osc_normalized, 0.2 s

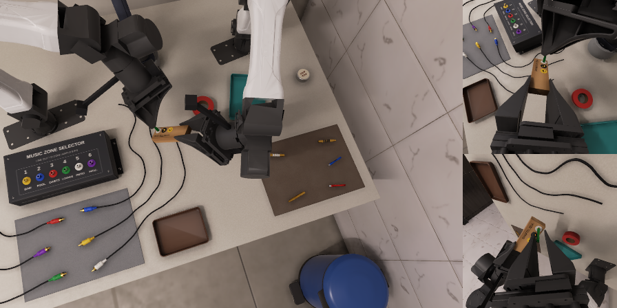R 233 -54 123, 50 29 -81, -85 2 -52, 18. L 292 1 141, -41 -62 -67, -72 67 -18, 33. Camera 559 -65 811, -24 20 -95, 46 89 7

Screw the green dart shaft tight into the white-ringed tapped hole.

[-0.002, -0.003, -0.001, -0.018, -0.009, 0.027, 0.53, 0.000, 0.000, 0.000, 0.000, 0.000, 0.000, 0.24]
